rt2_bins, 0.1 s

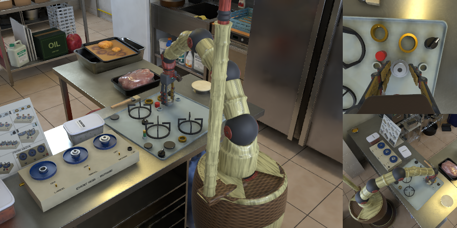R 755 -131 921, 1 0 -100, 30 -95 0, 56. Camera -733 832 1960, 70 -46 -54, -55 -84 1

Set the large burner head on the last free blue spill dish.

0 125 136 142 128 128 128 166
